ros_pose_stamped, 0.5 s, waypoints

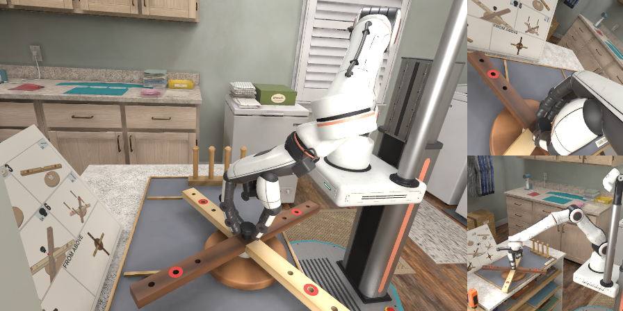R 547 425 95, 1 1 -100, 75 -67 0, 22, tips 21 44 176, 33 84 178, 8 90 178, -14 61 80, -31 59 72. Camera 671 879 448, -17 -91 -39, -98 16 6
pose: {position: {x: 0.5466, y: 0.4246, z: 0.0949}, orientation: {x: -0.912, y: -0.409, z: -0.005, w: 0.002}}
gripper: {position: 0.0220}
thumb: {thumb_x: 0.0215, thumb_y: 0.0438, thumb_z: 0.1758}
index: {index_x: 0.0334, index_y: 0.0840, index_z: 0.1777}
middle: {middle_x: 0.0084, middle_y: 0.0902, middle_z: 0.1781}
ring: {ring_x: -0.0142, ring_y: 0.0613, ring_z: 0.0798}
little: {little_x: -0.0311, little_y: 0.0593, little_z: 0.0723}

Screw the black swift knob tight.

pose: {position: {x: 0.5453, y: 0.4243, z: 0.0962}, orientation: {x: -0.944, y: -0.329, z: 0.002, w: 0.000}}
gripper: {position: 0.0075}
thumb: {thumb_x: 0.0230, thumb_y: 0.0718, thumb_z: 0.1658}
index: {index_x: 0.0307, index_y: 0.0702, index_z: 0.1726}
middle: {middle_x: 0.0080, middle_y: 0.0732, middle_z: 0.1712}
ring: {ring_x: -0.0146, ring_y: 0.0609, ring_z: 0.0799}
little: {little_x: -0.0304, little_y: 0.0588, little_z: 0.0726}
